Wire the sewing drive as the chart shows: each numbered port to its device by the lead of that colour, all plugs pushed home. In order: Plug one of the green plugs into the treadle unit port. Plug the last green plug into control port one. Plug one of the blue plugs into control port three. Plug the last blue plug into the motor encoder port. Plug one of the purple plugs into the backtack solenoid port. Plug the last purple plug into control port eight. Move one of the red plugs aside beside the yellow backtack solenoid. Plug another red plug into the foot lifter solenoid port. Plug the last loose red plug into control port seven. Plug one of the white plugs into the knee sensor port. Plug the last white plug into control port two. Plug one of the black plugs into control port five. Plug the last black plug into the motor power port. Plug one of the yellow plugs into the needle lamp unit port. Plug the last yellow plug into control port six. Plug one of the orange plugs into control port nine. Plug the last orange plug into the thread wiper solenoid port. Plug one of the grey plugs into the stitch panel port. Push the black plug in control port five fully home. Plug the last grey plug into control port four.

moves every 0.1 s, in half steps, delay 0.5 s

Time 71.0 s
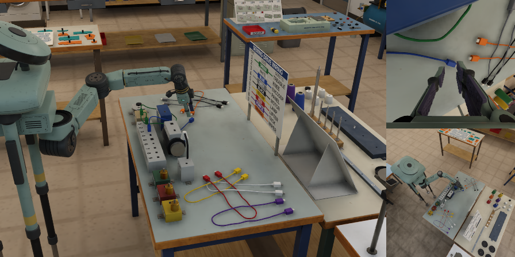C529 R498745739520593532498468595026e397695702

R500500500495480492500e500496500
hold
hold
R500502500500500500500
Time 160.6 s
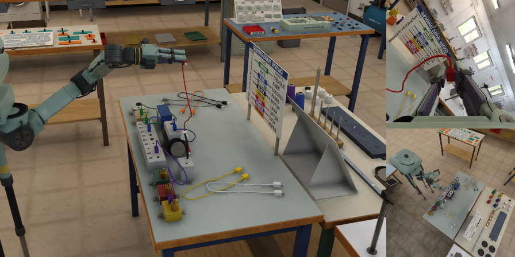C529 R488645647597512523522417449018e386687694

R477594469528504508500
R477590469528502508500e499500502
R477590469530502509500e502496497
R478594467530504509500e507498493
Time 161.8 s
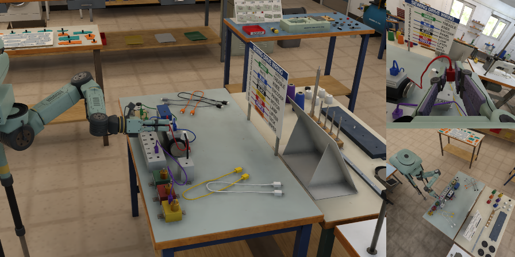C529 R473706626596512523526470408018e384693698

R492568490510502504500e523518479
R496540495
R500516500
hold
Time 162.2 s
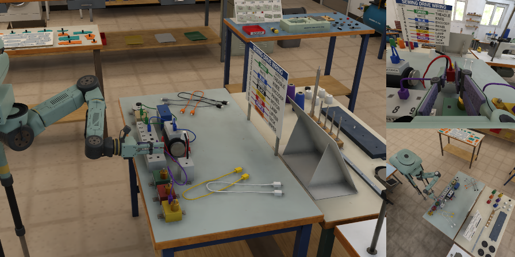C529 R468726620596512524525492403018e391695692

R500500500
hold
hold
hold
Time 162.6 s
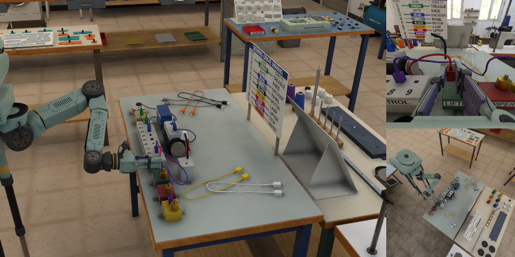C529 R466739618596512523524498403018e396699688

hold
hold
R501500498
hold
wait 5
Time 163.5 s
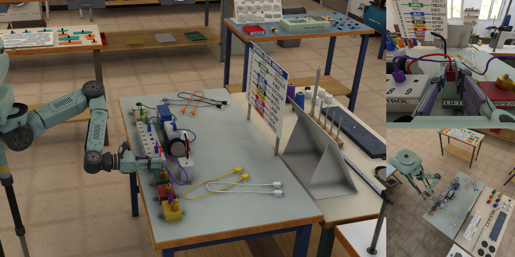C529 R466739618596513523524498403018e396699687

hold
R499508502502498501500
R499516502503498502500
R500518500
R498516499
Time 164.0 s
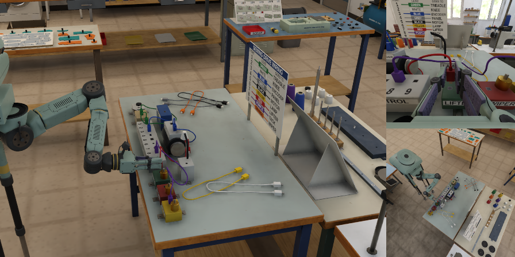C529 R466739618596513523524498403018e396699687

R498512499
R500508500
R500510500
R500514500
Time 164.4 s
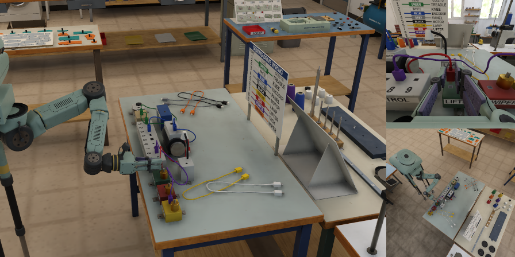C529 R466740618596513524524500403018e397700687

R500520500501500503500
R502522501499500506500
R502526501497500508500
R499530502499500509500
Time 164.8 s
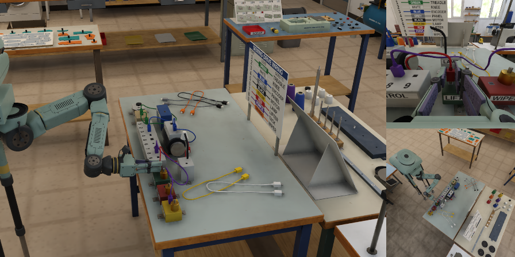C529 R466743618596513524524500403018e397702686

hold
R500522500499500509500
hold
hold
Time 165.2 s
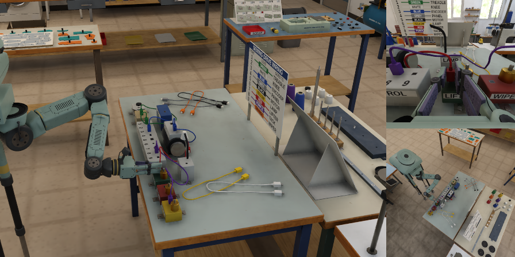C529 R466745618596512524524500403018e398703686

R500510500500500504500
R500500500502500501500
R500498500
R500496500
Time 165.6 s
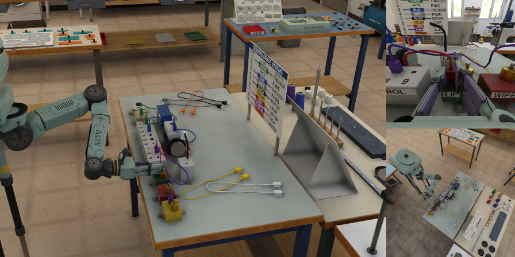C529 R466746618596513524524499403018e398704686

hold
hold
R499498502501500498510
R499500502499500497508
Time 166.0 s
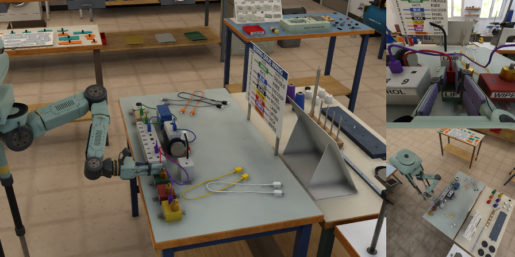C529 R466746618596513524524500403018e398703686

hold
R500500500500500500500
hold
hold
hold
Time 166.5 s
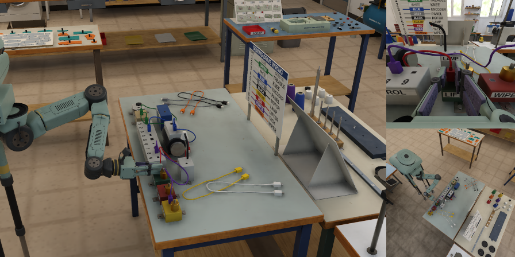C529 R466746618596514524524500403018e398703686

hold
hold
R474472493498500503500
R449442487493498507500
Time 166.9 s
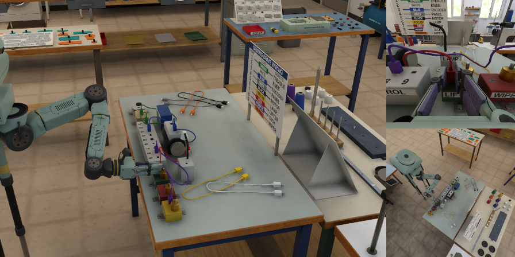C529 R466746618596513524524500403020e398703686

R460418489484496514500
R486408496478494520500
R497406501475492522500
R499406502475492522500
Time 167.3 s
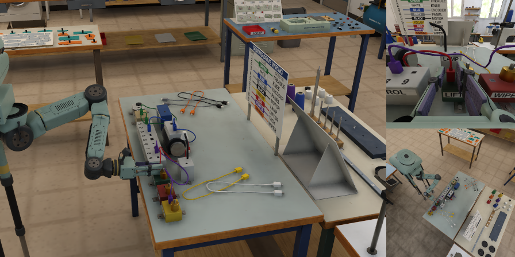C529 R465745618596514524524500403026e398703686

R500408500475490522500e494478499
R500416500476490520500e500476488
R499448497485494512500
R499480497
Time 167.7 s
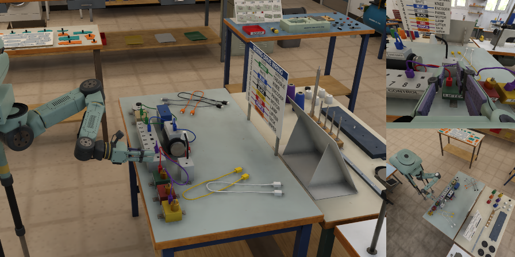C529 R459727616593528525528491404026e394698689

hold
hold
hold
hold
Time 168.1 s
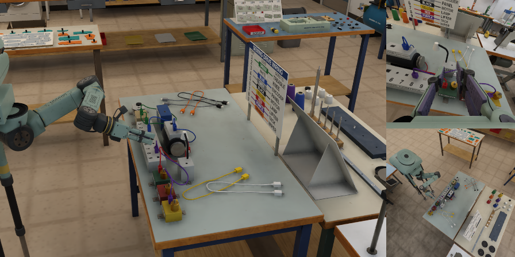C529 R458709616585546524537479409026e392694690

B503500500
B510502500
R502502501 B521505500
B532508500
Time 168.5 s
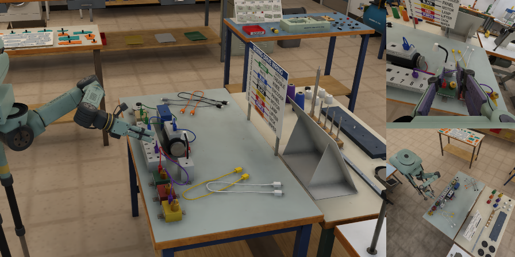C529 R458708616585547524537479410026e392693689

B542510499
B551513499
B557514499
B560515500
B563515500
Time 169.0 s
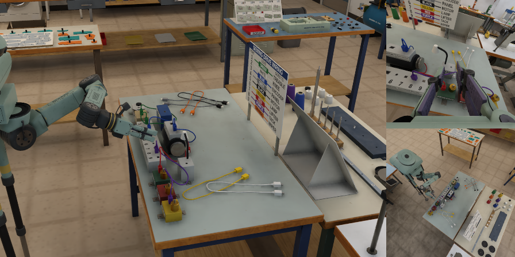C529 R462707617585546524537479410026e396693691

B564516499
B564516499
B560515499
B554513500
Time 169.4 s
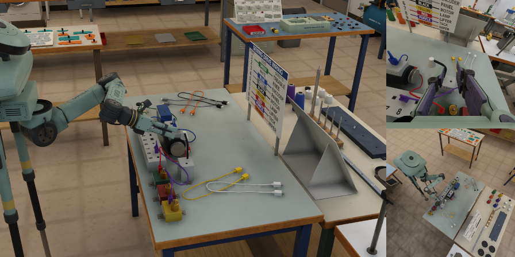C529 R483708625585547524537479409026e417693699

B547511500
B540509500
B529507499
B519505499
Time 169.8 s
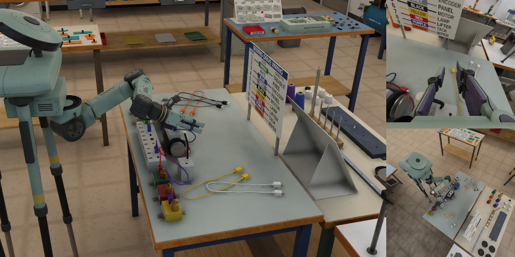C529 R509708635585547524537479409026e443693709

B508502500
hold
hold
hold
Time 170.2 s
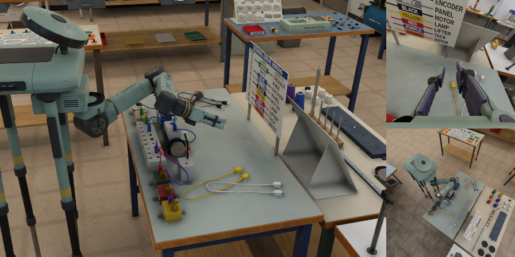C529 R530708643585547523537479409026e464693717

hold
R492502509489494510497e487482506
R482504517478488520500e479474511
R478502520476486523500e475470513
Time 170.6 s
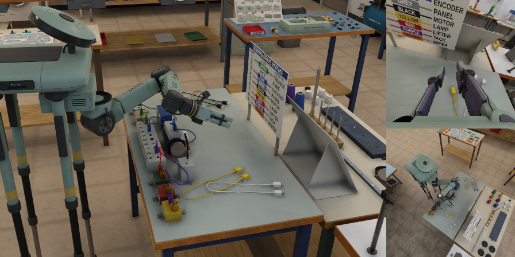C529 R534708645585547523537479409026e469693719

R479504518475486525500e481482512
R479504518475484525500e489498510
R480504521477482526500e488492509
R480504521478482524500e480480509
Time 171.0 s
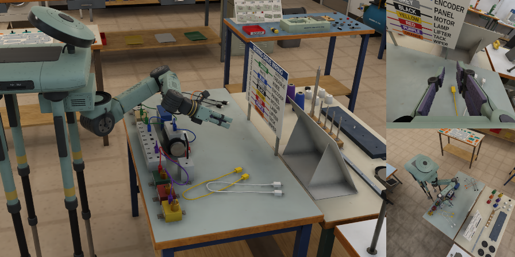C529 R533708645583550524539477411025e467691719

R478502520480482525500e486488508
R478504520480480525500
R479504518480480525500e491492504
R478504520482478524500e483478504
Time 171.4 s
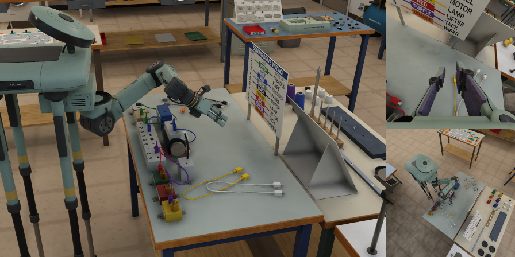C529 R529709649571568521553470421023e464688722

R478502520484478525500e485482505
R478504520486478527500
R479504518486478527500
R479502518487478525500e497498501
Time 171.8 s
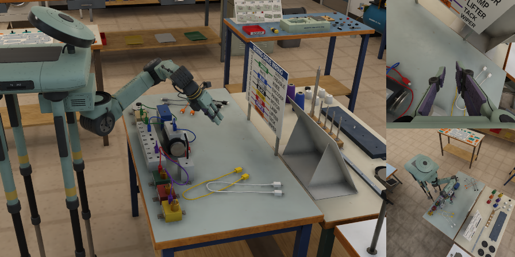C529 R524710654554582518569470434023e461686723

R479502518489478526500e483476501
R478502520490476527500e486478500
R478502520490476527500e496492500
R478504520490476527500
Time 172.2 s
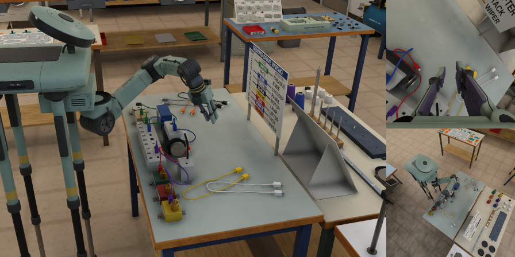C529 R520710658534593514584477450023e458683724

R478502520492476528500
R478502520495476527500
R479502518496476528500
R478504520496476528500e497490498
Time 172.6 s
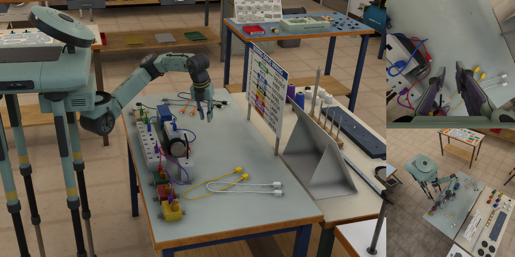C529 R515711662513599510594491467023e456681724

R478506520496476528500e488478497
R479524518499478528500e492492502
R484550514500482523500e502516508
R492578509500490514500e503536518
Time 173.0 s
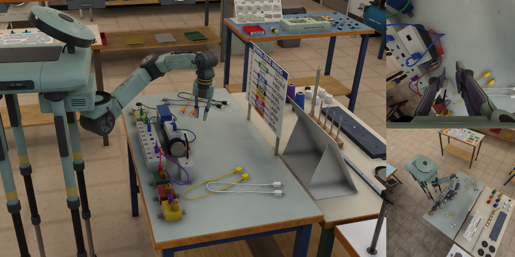C529 R510711666491600504598509485023e457682725

R495598504e503546521
R497608501e503550521
R500598500e500546519
R501572498e501526510
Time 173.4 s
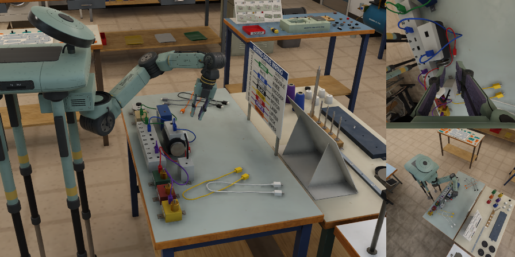C529 R506714670470595499595530502023e456680725

R501540498e498504503
R500516500e497496501
hold
hold
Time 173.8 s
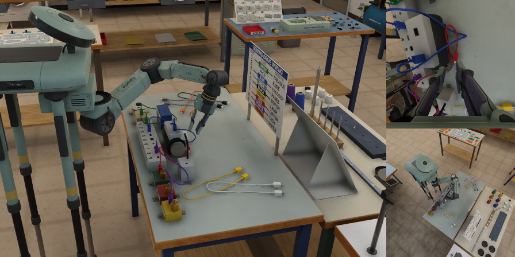C529 R504733672464593498593536506023e457689729

hold
hold
hold
hold
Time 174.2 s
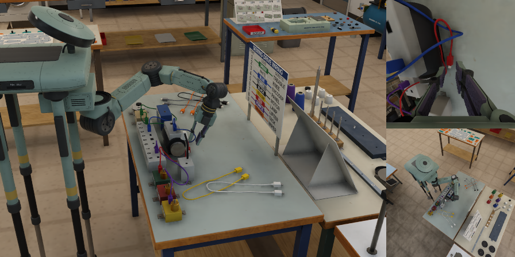C529 R504744671464593498593536506023e457692730

hold
R497500501
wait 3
R491520506500498500500
R483540513
R482544514
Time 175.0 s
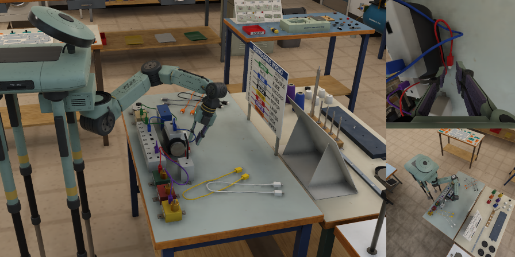C529 R504744672464593498593536506023e456692730

R485534509e487512513
R490526505e489506510
R492520502
R493514500
R496510500
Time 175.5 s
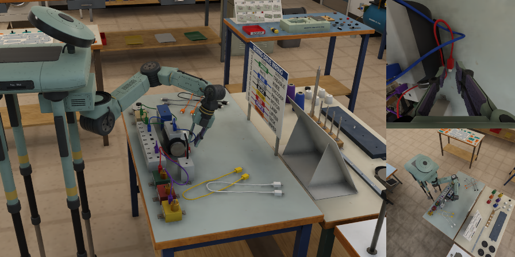C529 R502749673464593498593536507023e455694732

hold
hold
R498500499500500500486
hold
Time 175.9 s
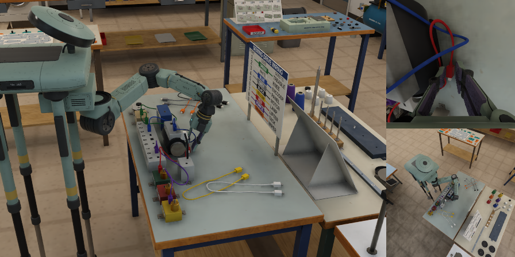C529 R500755674464593498593536507023e453696734

hold
hold
hold
hold
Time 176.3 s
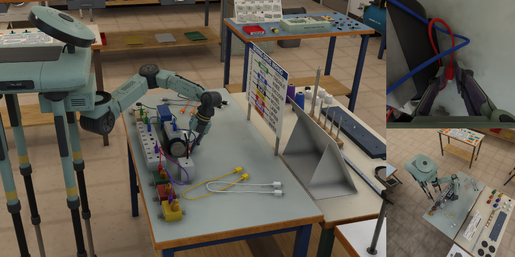C529 R499756674464593498593536507023e453697735

hold
hold
R504498498
R526478488499492497500
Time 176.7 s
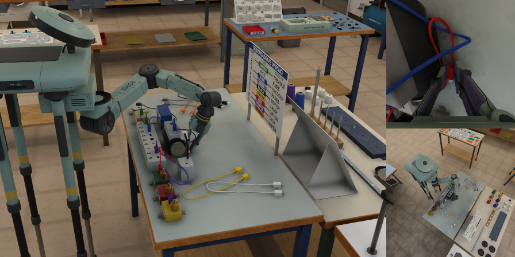C529 R499756674464593498593536507017e452697735

R546458479500484496500
R545464481500478496500e517478480
R533482488501474494500
R517494496500482496500
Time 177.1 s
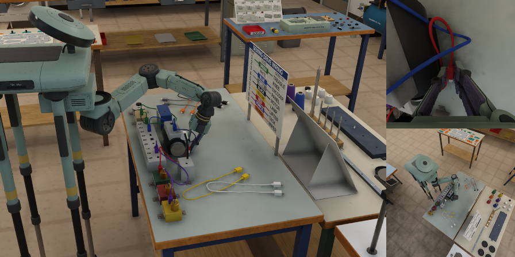C529 R499756674464593498593536507016e452697735

hold
R500500500
hold
hold
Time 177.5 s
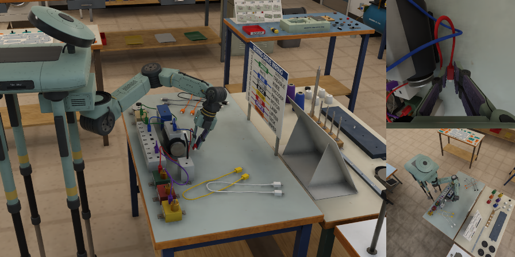C529 R507750671467594494593534516014e456694731

R511498497502488497500
R522494495501476494500
R528494494503470492500
R529494495503468492500e498486496
R529494495503470492500e499482494
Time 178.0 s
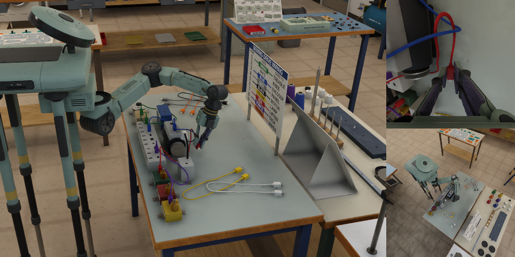C529 R509749670469595492592532523014e456693731

R526494495504470493500
R529494495504466493500
R531496496504466493500
R533498497506466494500
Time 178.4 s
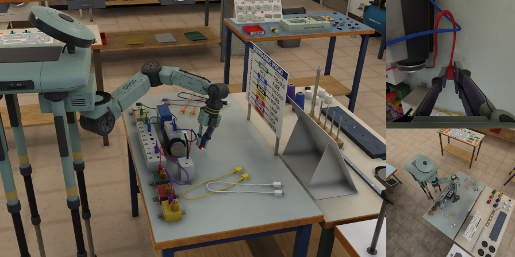C529 R513748669474596489588528537014e456692730

R530498497506468494500
R529498499506470494500e509510496
R529500499506470494500
R529502499506470494500
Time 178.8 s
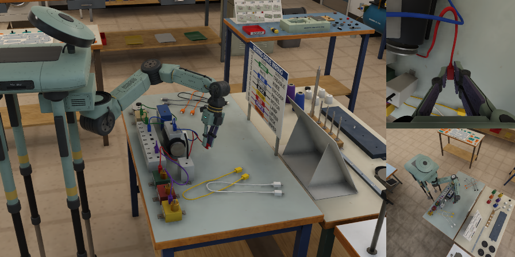C529 R519747668482597486578523558014e456689729

R529502499506470494500
R529502502508470495500
R529502502507470497500e516502486
R531502500507470497500e519514488
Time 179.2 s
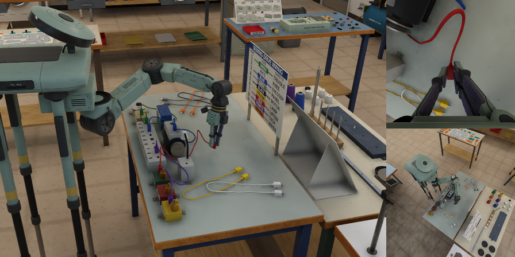C529 R525746668489599487562517576014e458689727

R528504501507468497500e520510487
R528506501508470498500
R529508502508470498500
R532514501508470498500
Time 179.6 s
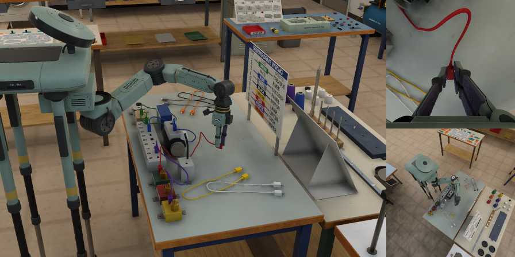C529 R532747668495599490544511589014e460688725

R529522502508470498500
R519530500506480499500
R507536500501492498500e507508497
R501526498
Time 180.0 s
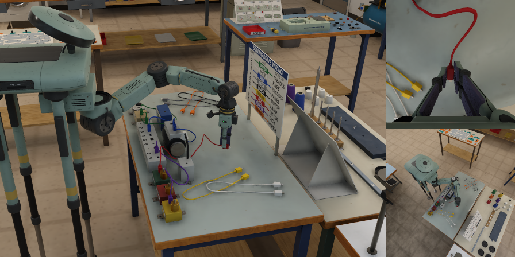C529 R538748668498600495522506597014e464689722

R500512500
R500502500500500500500
hold
hold
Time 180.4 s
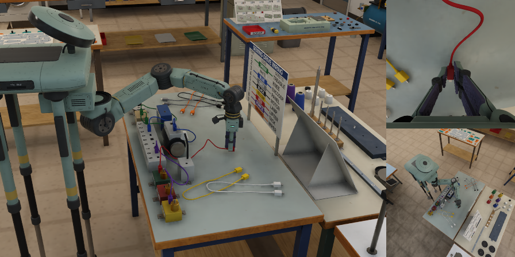C529 R544752668499600500503500600014e469690717

R500500500500500500513
hold
hold
hold
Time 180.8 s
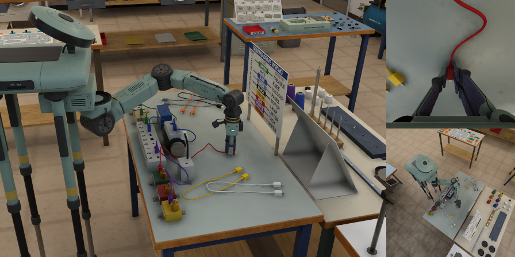C529 R544756668500600500502500600014e469691718

hold
hold
hold
hold
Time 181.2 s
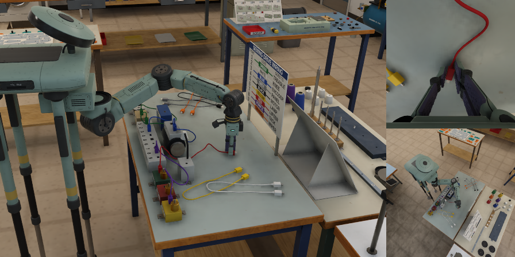C529 R544756668500600500502500600023e469691718

R500460500501500498500
R500420500500500496500
R500402500500500486500e480474509
R500412500500500481500e476480516
R502446501500500488500
hold
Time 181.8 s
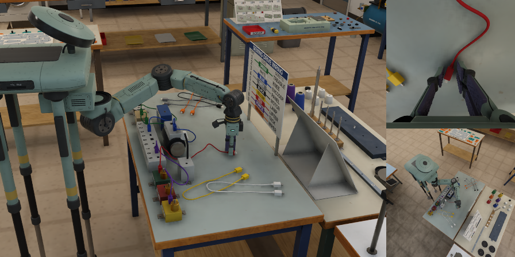C529 R544755668500600500502500600027e469691718

hold
R500502500
hold
B497500500
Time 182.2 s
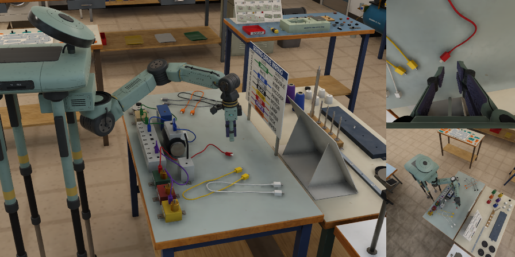C529 R544736668510599500502500600027e465686719

B489503500
B475508500
R497496501499500497500 B461514500
B451517500
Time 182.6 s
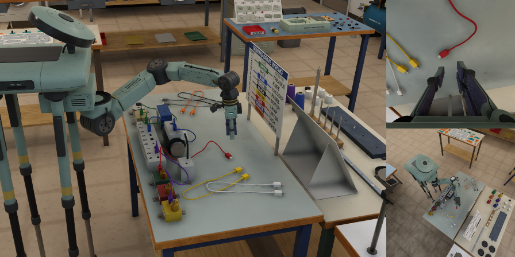C529 R544735668510599500502500600027e464685719

B449517499
B452516499
B461513500
B475508500
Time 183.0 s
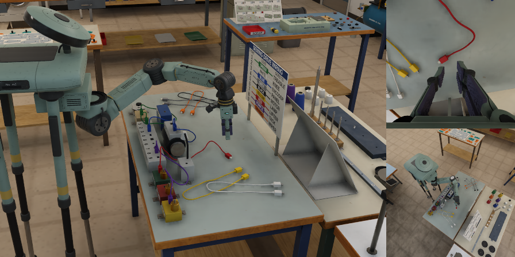C529 R537736669510600500502500600027e460685720

hold
hold
hold
hold
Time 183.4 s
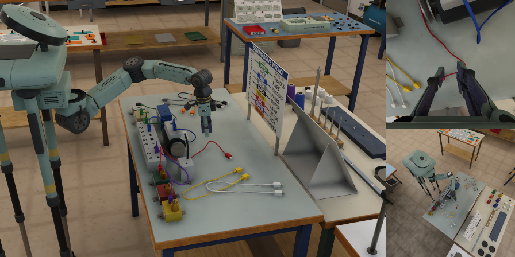C529 R515735673511599499502500600027e437685725

hold
hold
R507498500499500497500
R538486493501500484500e513522498
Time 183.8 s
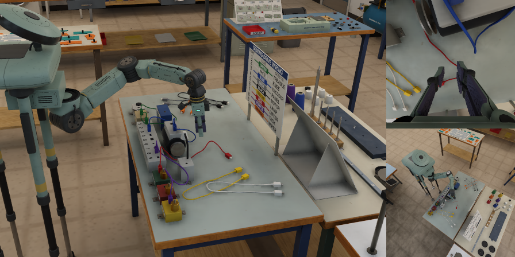C529 R511736673511599499502500600027e431685726

R571476485500500469500
R587488481499502464500
R590504483500502462500
R582538485501500465500
